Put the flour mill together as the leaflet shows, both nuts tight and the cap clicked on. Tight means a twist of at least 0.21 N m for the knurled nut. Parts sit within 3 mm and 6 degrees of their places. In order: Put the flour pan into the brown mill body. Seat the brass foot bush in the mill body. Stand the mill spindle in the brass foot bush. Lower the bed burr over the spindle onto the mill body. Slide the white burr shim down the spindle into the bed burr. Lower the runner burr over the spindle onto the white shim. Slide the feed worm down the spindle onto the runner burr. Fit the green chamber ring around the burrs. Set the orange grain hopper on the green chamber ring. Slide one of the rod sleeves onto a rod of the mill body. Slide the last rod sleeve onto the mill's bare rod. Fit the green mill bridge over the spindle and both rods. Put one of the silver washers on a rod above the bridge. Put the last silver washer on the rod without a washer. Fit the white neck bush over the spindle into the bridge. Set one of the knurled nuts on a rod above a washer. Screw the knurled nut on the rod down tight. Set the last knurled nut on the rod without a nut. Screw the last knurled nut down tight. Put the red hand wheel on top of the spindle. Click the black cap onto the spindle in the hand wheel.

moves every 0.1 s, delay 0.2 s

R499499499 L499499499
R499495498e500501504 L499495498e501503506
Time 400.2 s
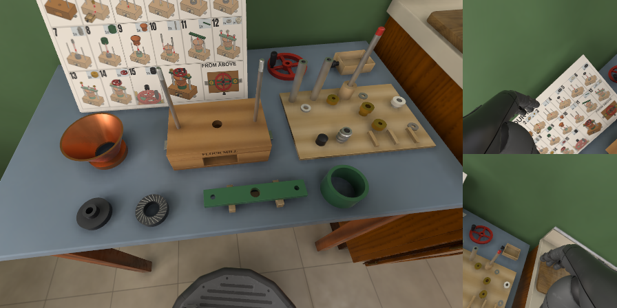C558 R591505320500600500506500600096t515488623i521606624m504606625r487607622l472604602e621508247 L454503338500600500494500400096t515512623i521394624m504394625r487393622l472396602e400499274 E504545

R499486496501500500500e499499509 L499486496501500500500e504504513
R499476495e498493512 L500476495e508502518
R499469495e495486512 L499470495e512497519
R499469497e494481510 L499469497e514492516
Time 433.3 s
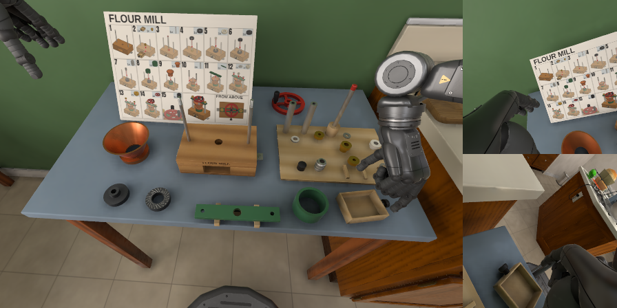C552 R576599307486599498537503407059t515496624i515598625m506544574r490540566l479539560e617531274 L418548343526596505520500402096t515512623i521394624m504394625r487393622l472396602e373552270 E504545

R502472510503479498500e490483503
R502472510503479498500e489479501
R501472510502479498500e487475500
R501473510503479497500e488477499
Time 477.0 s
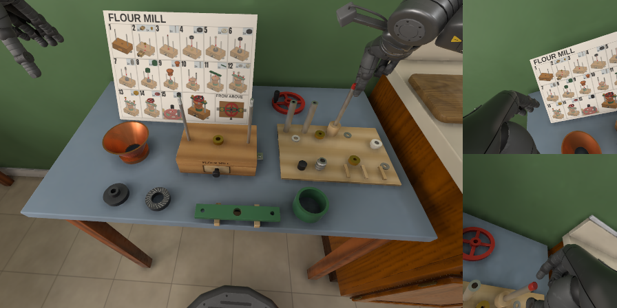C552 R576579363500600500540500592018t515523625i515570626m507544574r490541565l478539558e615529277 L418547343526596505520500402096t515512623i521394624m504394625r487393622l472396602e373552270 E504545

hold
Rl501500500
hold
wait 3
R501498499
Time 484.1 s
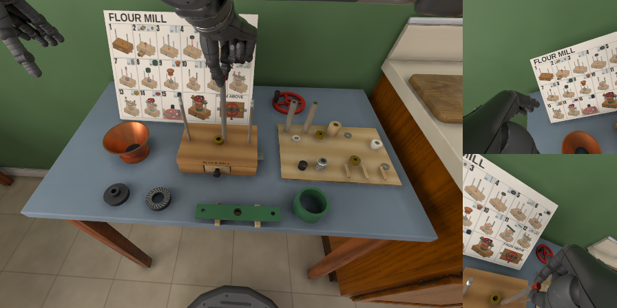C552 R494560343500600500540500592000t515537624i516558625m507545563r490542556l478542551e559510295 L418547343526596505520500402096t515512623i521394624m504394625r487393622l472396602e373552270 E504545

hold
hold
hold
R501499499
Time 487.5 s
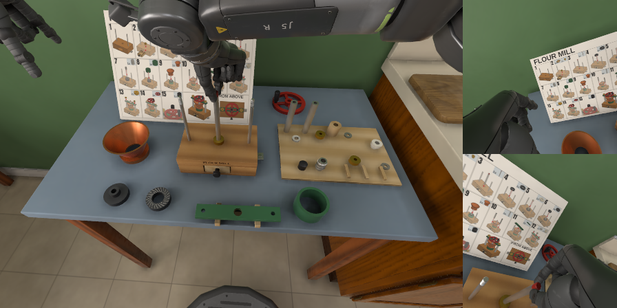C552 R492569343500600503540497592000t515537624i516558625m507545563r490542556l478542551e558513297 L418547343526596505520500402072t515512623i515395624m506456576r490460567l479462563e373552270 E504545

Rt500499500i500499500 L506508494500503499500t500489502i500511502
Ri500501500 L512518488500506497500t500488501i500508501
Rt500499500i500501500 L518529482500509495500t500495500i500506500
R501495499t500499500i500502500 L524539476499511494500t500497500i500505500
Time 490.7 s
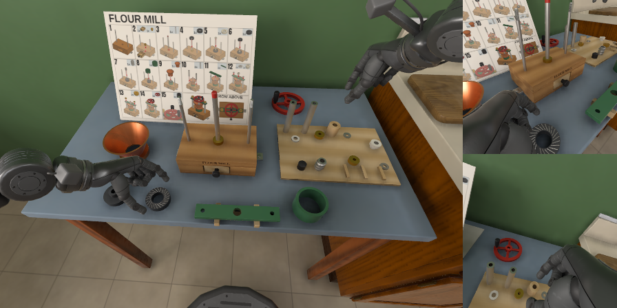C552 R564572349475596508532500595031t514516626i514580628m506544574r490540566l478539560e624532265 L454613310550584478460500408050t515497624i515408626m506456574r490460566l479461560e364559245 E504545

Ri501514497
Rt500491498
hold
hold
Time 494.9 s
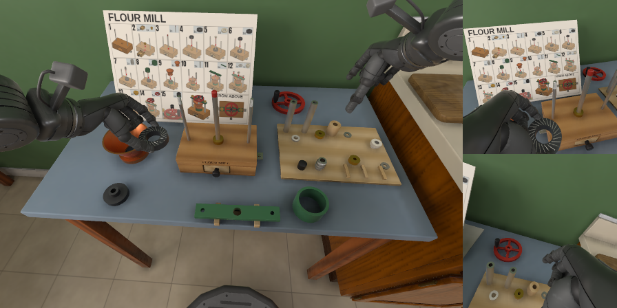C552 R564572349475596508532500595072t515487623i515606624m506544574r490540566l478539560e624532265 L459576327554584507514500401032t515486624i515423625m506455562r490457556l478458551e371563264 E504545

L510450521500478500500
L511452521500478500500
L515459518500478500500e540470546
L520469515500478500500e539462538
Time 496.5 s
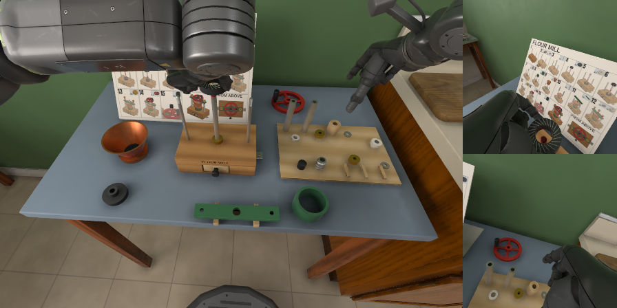C552 R564572349475596508532500595072t515487623i515606624m506544574r490540566l478539560e624531264 L490562343528584547585500448032t515486624i515423625m506455562r490457556l478458551e421530306 E504545

L499498499
hold
hold
L498498499
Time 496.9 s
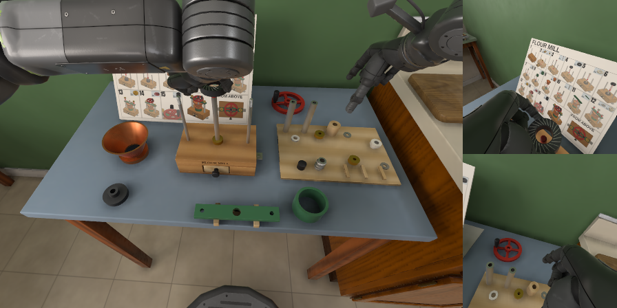C552 R564572349475596508532500595072t515487623i515606624m506544574r490540566l478539560e624531264 L490562343528584546585500447032t515486624i515423625m506455562r490457556l478458551e421530306 E504545

L497498500
hold
hold
hold
L499506497502500499500e500498499
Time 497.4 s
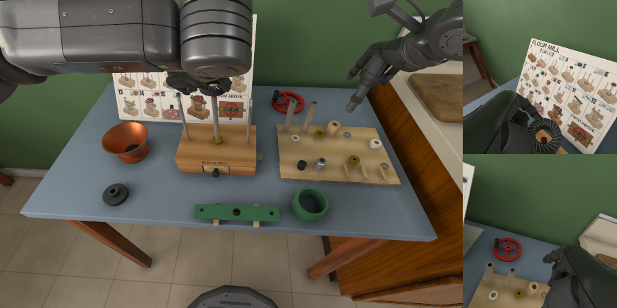C552 R564572349475596508532500595072t515487623i515606624m506544574r490540566l478539560e624531264 L489562343528584546585500447032t515486624i515423625m506455562r490457556l478458551e421530306 E504545

L499514497503500499500e499495498
L499524497503500499500e499491497
L499529498e501489497
L498533498e503489497
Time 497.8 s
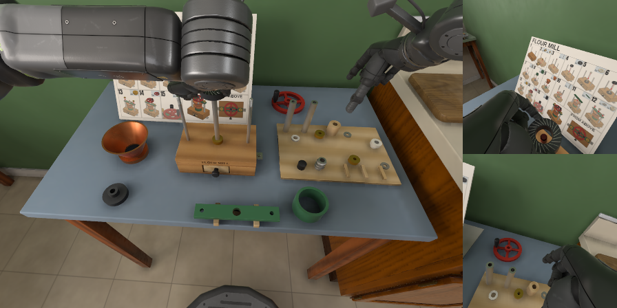C552 R564572349475596508532500595072t515487623i515606624m506544574r490540566l478539560e624531264 L490566343529583548585501448032t515486624i515423625m506455562r490457556l478458551e420529306 E504545

L498533499e506489498
L498534499e507499502
L499534499e505510505
L499536498e506518507
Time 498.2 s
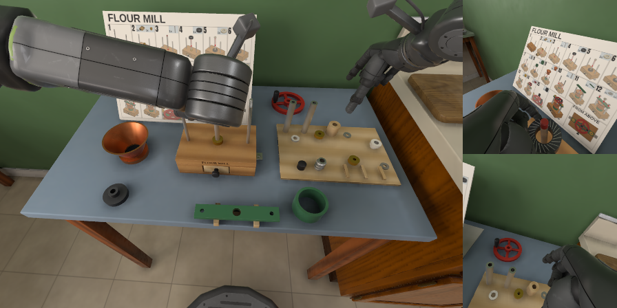C552 R564572349475596508532500595072t515487623i515606624m506544574r490540566l478539560e624531264 L489580343529582549585501448032t515486624i515423625m506455562r490457556l478458551e422526305 E504545

L499533499
L499527499
L499524498
L499517499
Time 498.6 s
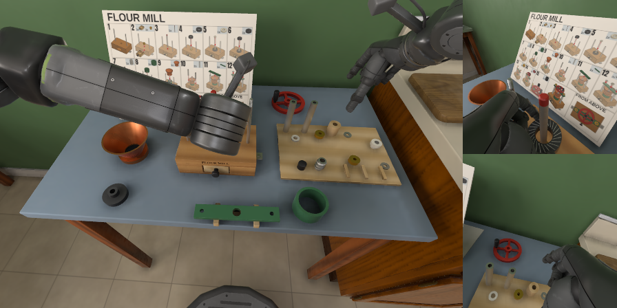C552 R564572349475596508532500595072t515487623i515606624m506544574r490540566l478539560e624531264 L489593343529582549585501447032t515486624i515423625m506455562r490457556l478458551e424532307 E504545

L499513499
hold
L499502499
hold
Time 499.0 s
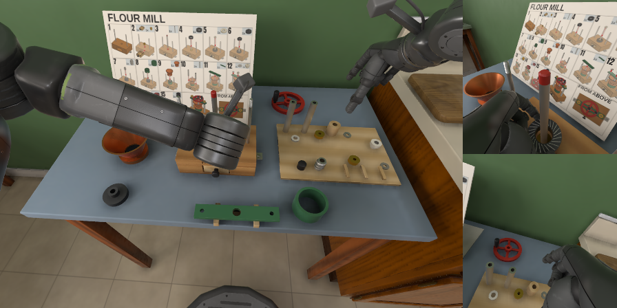C552 R564572349475596508532500595072t515487623i515606624m506544574r490540566l478539560e624531264 L489599343529582549585501447032t515486624i515423625m506455562r490457556l478458551e425535309 E504545

hold
L499499499
L499501499
L499503499
L499504499
L499504499
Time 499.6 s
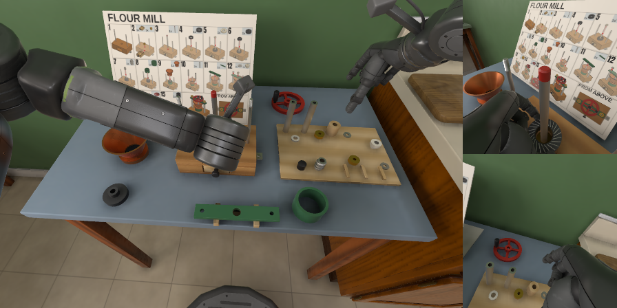C552 R564572349475596508532500595072t515487623i515606624m506544574r490540566l478539560e624531264 L489599343529582549585501447032t515486624i515423625m506455562r490457556l478458551e425536309 E504545

L499504499
L499504499
L499504499
L499503499
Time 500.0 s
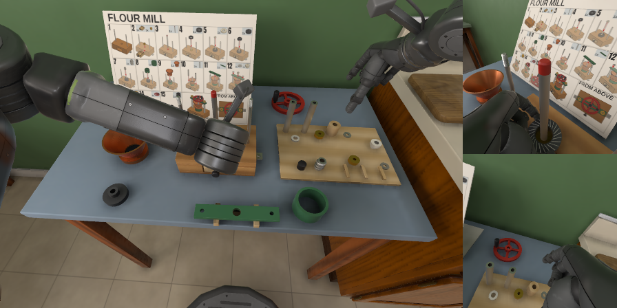C552 R564572349475596508532500595072t515487623i515606624m506544574r490540566l478539560e624531264 L489602343529582549585501448032t515486624i515423625m506455562r490457556l478458551e425537309 E504545

hold
hold
hold
Rt500511502i500495502 L499499499t501491499i501509499
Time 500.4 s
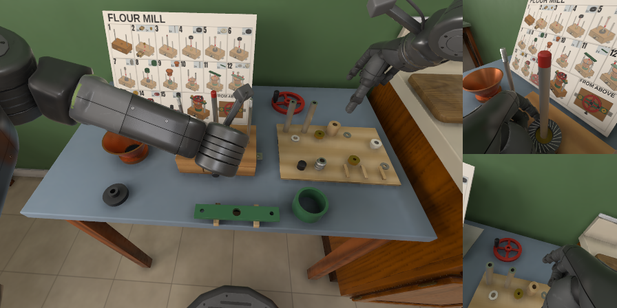C552 R564572349475596508532500595072t515487623i515606624m506544574r490540566l478539560e624531264 L489603343529582549585501447032t515486624i515423625m506455562r490457556l478458551e425538309 E504545

Rt500516502i500489502 Lt501500500i500501500
Rt500515498i500489501 Lt500501500i500499500
Rt500511493i500489497 Lt500501500i500499500
Rt500510487i500490491 Lt500502500i500498500
Rt501510485i500488484 Lt500502500i500498500
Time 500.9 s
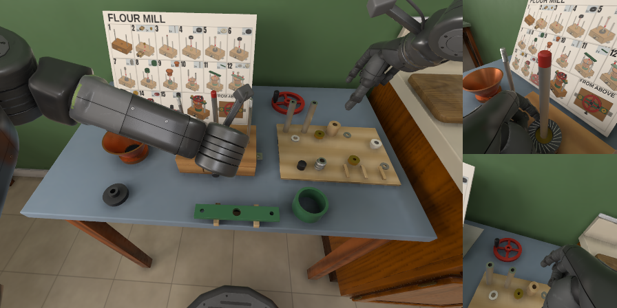C552 R564572349475596508532500595049t515504623i515593625m506544574r490540566l478539560e624531264 L489603343529582549585501447035t515488624i515421625m506455562r490457556l478458551e425538309 E504545

Rt501510489i501489486 Lt500506500i500492500m500501504r500502504l500502503
Rt501505494i502490491 Lt500505500i500494500m500501506r500501503l500501503
Rt500503498i500497497 Lt500503500i500496500m500500507r500502507l501502506
Rt500504500i500497500 Lm500500506r500501504l500500503
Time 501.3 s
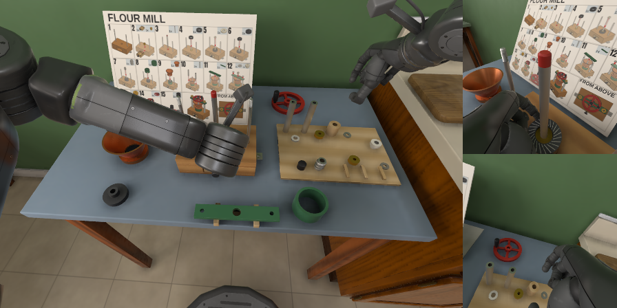C552 R564572349475596508532500595028t516517607i516577609m506544574r490540566l478539560e624531264 L489603343529582549585501447041t515492624i515415626m506456565r490458558l478459552e425538309 E504545

Rt500502500i500499500 Lm500500505r500500504l500500503
Rt501504499i501495499m500500498r500500499l501500498 Lm500500504r500500502l500500502
Rt500502500i500498500m499500500r500500501l501500500 Lr500500502
Rt500502499i500496499m500500499r500500499 Lr500500502
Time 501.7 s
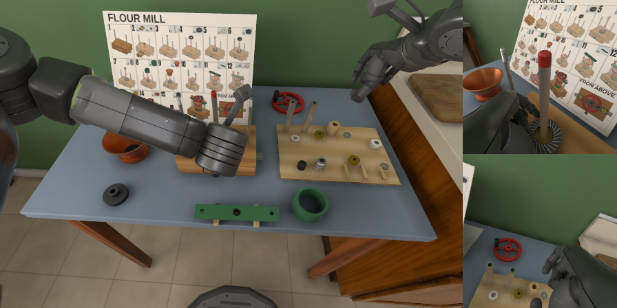C552 R564572349475596508532500595023t516521607i516574608m506544574r490540566l478539560e624531264 L489603343529582549585501447044t515494624i515413626m506456572r490459563l478460557e425538309 E504545

Rt500499500i500501500m500500501r500500501l500500501 Lr500500502l501500501
Rt501500500 Lr500501501
Ll500501501
Ri500500501 Ll500501501
R498500499500502500500
R497503500501504500500
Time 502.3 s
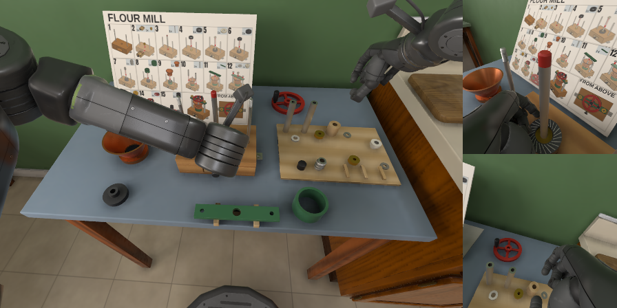C552 R564572349475596508532500595020t517523606i517572607m506544574r490540566l479539560e624531264 L489603343529582549585501448044t515494624i515413626m506456574r490460566l479460559e425538309 E504545

R494508501501508500500 L499495499
R492513502502512501500 L498488498
R489518503502516502500 L494482492
R488521503503519502500 L488480482
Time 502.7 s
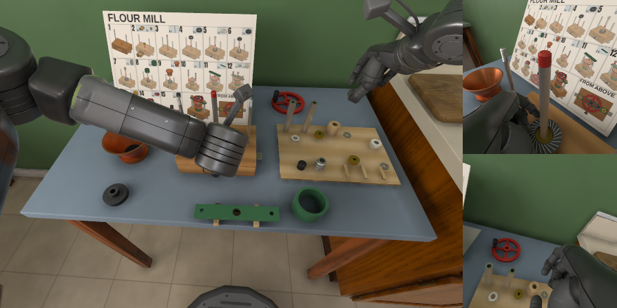C552 R563574349475596510536500593020t517523606i517571608m506544574r490540566l479539560e623531265 L489603343529582549585501447044t515494624i515413626m506456574r490460566l479461560e425538309 E504545

R487523503503520502500 L482480472
R487523503503521502500 L478480468e483478490
R487523503503521503500 L472481473499502501500e478471484
R487523503503521502500 L465483485498505502500
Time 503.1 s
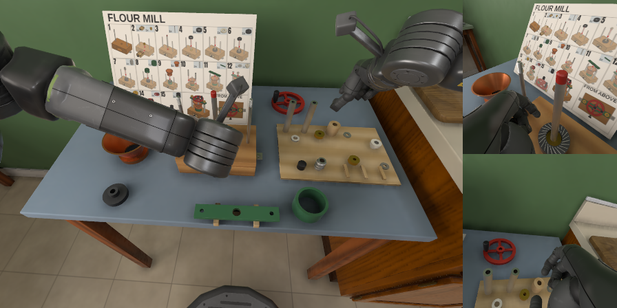C552 R559581351476595519556498583020t517523606i517571608m506544574r490540566l479539560e619532272 L486596337529582549585501447044t515494624i515413626m506456574r490460566l479461560e421534307 E504545

R487522504503521502500 L456483499497509503500
R487524504503521502500 L448485511495512503500
R487523504503521502500 L444484517495514504500e425508448
R487523504503521502500 L443484518495515504500e429513441
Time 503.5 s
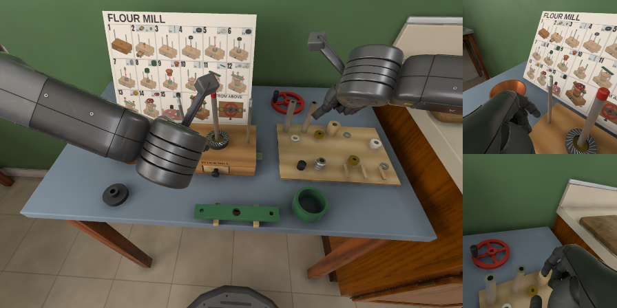C552 R555590353479594528577497564020t517523606i517571608m506544574r490540566l479539560e611534281 L474590331530584546582502443044t515494624i515413626m506456574r490460566l479461560e408525300 E504545

R487523504503520502500 L444485513496515505500
R488524504503520503500 L445485507496515505500
R488522504503520503500 L448485498496515505500
R489522503502520503500 L449485490497515505500
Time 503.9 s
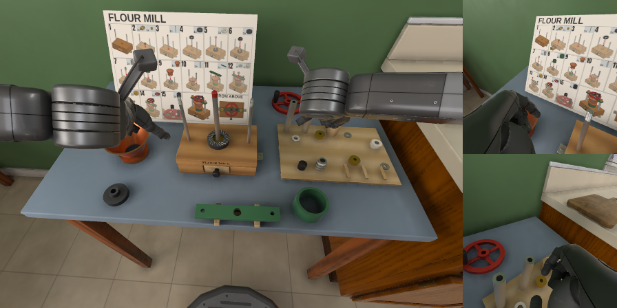C552 R550601355486592538592498539020t517523606i517571608m506544574r490540566l479539560e600541292 L451584337534588533568501427044t515494624i515413626m506456574r490460566l479461560e377531273 E504545

R490522503502517502500 L452486481497515505500
R494524502502512501500 L452487473497515506500
R497522501501507500500 L455487467497515506500
R500518500 L456488463497515506500
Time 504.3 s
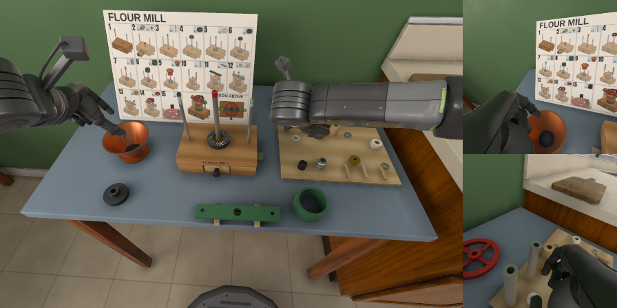C552 R547608357493590542598500517020t517523606i517571608m506544574r490540566l479539560e592546297 L434580334534591523555501416044t515494624i515413626m506456574r490460566l479461560e367539255 E504545

R501512499 L457488462497515506500
L456488462497514506500e502544456
L460489465497513506500e505536466
L466490470498512505500e506530474
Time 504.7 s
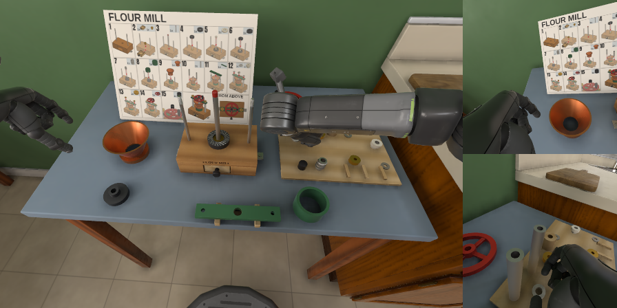C552 R546615358495590543599500511020t517523606i517571608m506544574r490540566l479539560e589550299 L417576321531594514538501407044t515494624i515413626m506456574r490460566l479461560e363555233 E504545

L474493477498509504500
L482494483498507503500
L490496490
hold
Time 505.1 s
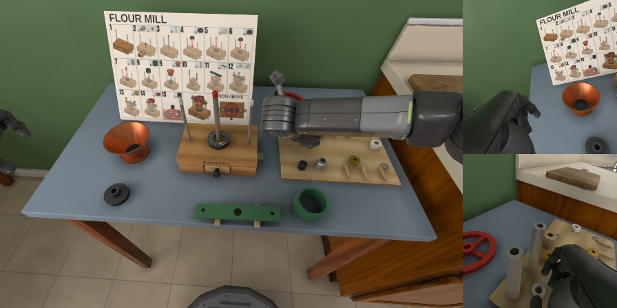C552 R546616358495590543599500511020t517523606i517571608m506544574r490540566l479539560e589551299 L403573310527596507523501403044t515494624i515413626m506456574r490460566l479461560e365568222 E504545

hold
L501499499
hold
hold
R501501500
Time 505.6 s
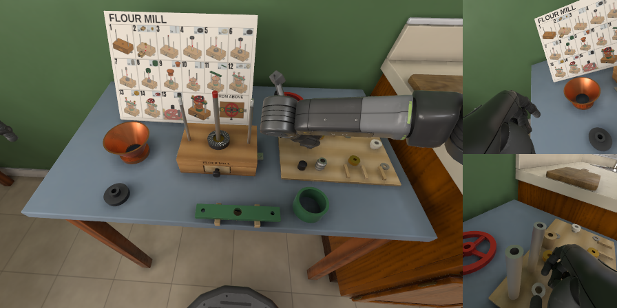C552 R546616358495590543599500511020t517523606i517571608m506544574r490540566l479539560e589551299 L401572307525597505520500402044t515494624i515413626m506456574r490460566l479461560e366569221 E504545

R501504500
R501506500
R501506500
R501506500
R501506500
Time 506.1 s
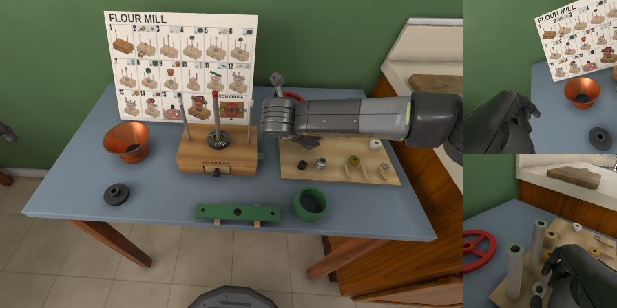C552 R546618358495590543599500511020t517523606i517571608m506544574r490540566l479539560e588552299 L401572307525597505520500402044t515494624i515413626m506456574r490460566l479461560e365569221 E504545

R501506500
R501505500
R501505500
R501504500
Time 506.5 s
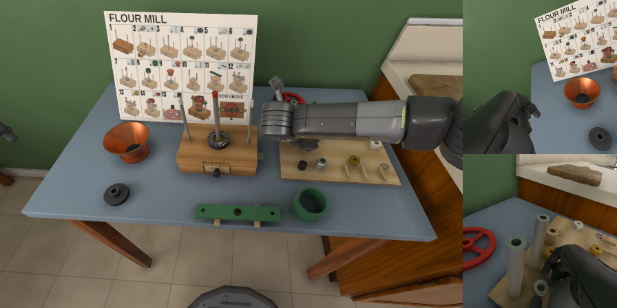C552 R547621358495590543599500511020t517523606i517571608m506544574r490540566l479539560e588553300 L401572307525597505520500402044t515494624i515413626m506456574r490460566l479461560e366569221 E504545

R501503499
hold
R501499499t499499500
hold
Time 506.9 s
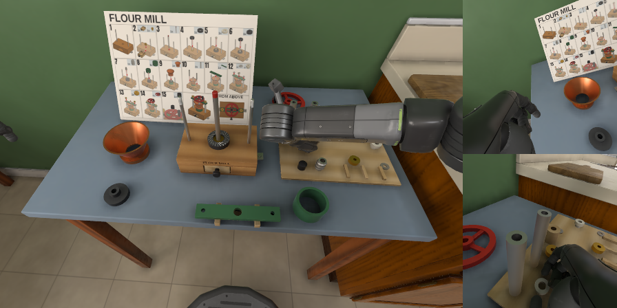C552 R547622359495590544599500511020t517523606i517571608m506544574r490540566l479539560e588554300 L401572307525597505520500402044t515494624i515413626m506456574r490460566l479461560e366569221 E504545

Ri499501500
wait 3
Rt500502500i500498500
Rt501505500i501495500
R500500500
R500501500i500495500
Ri500495500
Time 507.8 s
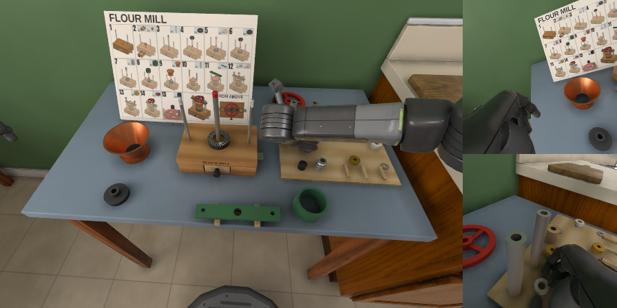C552 R547622358495590543599500511018t517524606i517570608m506544574r490540566l479539560e588554300 L401572307525597505520500402044t515494624i515413626m506456574r490460566l479461560e366569221 E504545

Rt500501500
Rt500502500i501495500
Rt500504500i501495500
Rt500504500
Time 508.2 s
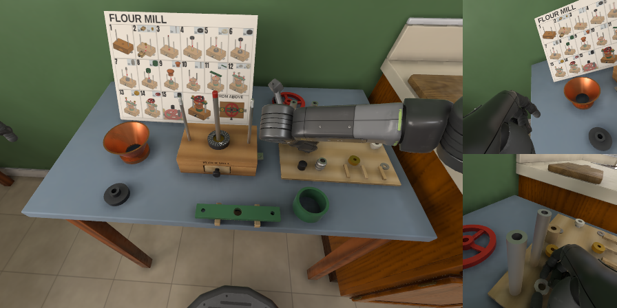C552 R546622359495590543599500511011t518527606i518564607m506544574r490540566l479539560e588554300 L401572307525597505520500402044t515494624i515413626m506456574r490460566l479461560e366569221 E504545

Rt500501499i500499499m500500499r500500499
Rt500503499i500497498m500500497r500500497l500500498
Rl501500497
Rt500504499i501496499m500500497r500500497
Rm500500497r500500497l501501497
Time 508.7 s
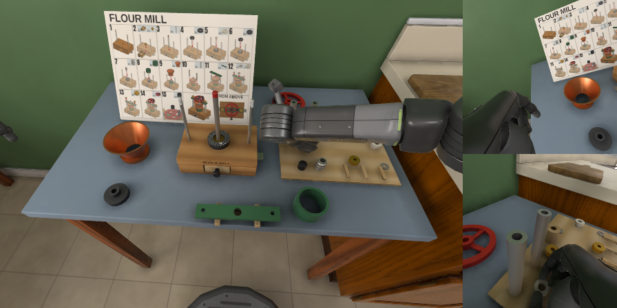C552 R546622359495590543599500511009t518529606i518562608m506544573r490540565l479539559e588554300 L401572307525597505520500402044t515494624i515413626m506456574r490460566l479461560e366569221 E504545

hold
Ri500495498m500500497r500500497l500500498
Rm500500497r500501497l500500498
hold
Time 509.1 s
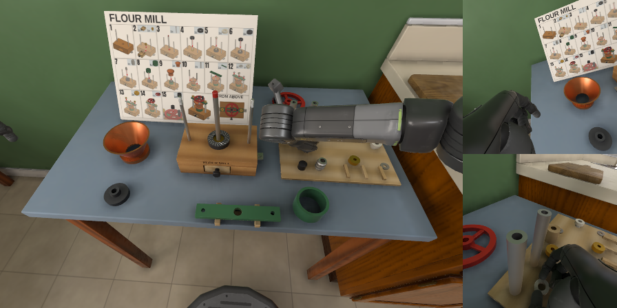C552 R546622359495590543599500511009t519530607i519563608m506544569r490540561l479540555e588554300 L401572307525597505520500402044t515494624i515413626m506456574r490460566l479461560e366569221 E504545

R501498499t499503498m500500497r500501498l500501498
R501495499
R501491500
R501488500t500502500r500501499l500501500
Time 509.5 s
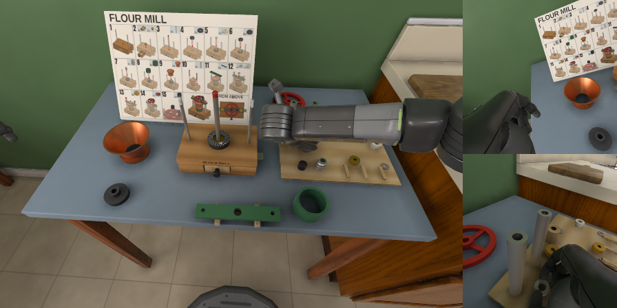C552 R546622359495590543599500511009t518530607i518563608m506544566r490541558l479540553e588554300 L401572307525597505520500402044t515494624i515413626m506456574r490460566l479461560e366569221 E504545

R499482499t500502500i500498500r500501500
R494475497500499501500t500500502i500500502m500500510r500499509l501498507
R494479497t500504501i500497502
Rt500504501i500496501r500499506
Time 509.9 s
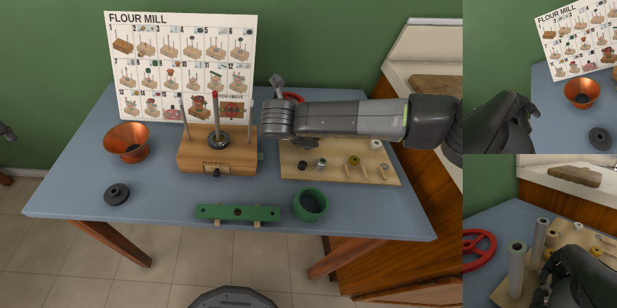C552 R546618358495590543599500511002t518533605i519557606m506544564r490542557l478541552e588552300 L401572307525597505520500402044t515494624i515413626m506456574r490460566l479461560e365569221 E504545

R500498499t500504500i501495500l500500502
Rt500503500i501496500
R501499499t500496500i499507500
R502498498498500500500t500490500i498514499
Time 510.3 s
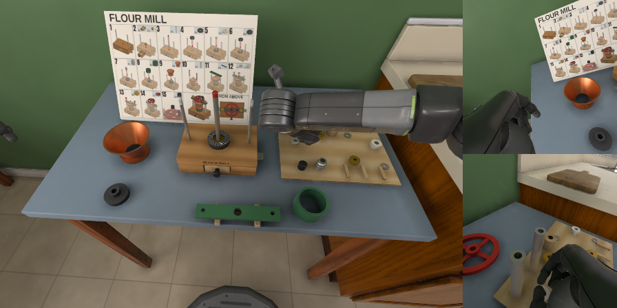C552 R545613358494590543599501512000t518537607i519554608m506544574r490540566l479539559e588549300 L401572307525597505520500402044t515494624i515413626m506456574r490460566l479461560e366569221 E504545

R503496496496500499500t499485500i498517499
R504495495494501499500
R505497494493501499500i499506500
R504504496494501499500
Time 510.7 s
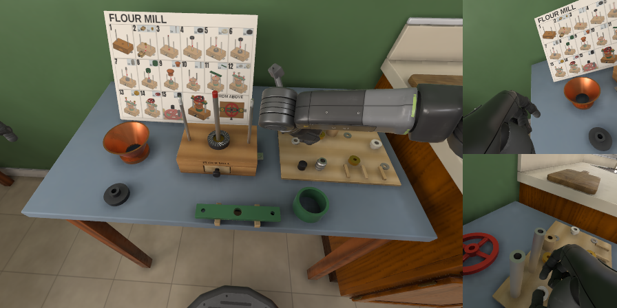C552 R545612357494591541599501512011t517528607i518566607m506544574r490540566l479539560e588549299 L401572307525597505520500402044t515494624i515413626m506456574r490460566l479461560e366569221 E504545

R503511497
R501513498
R501510499
R501505499
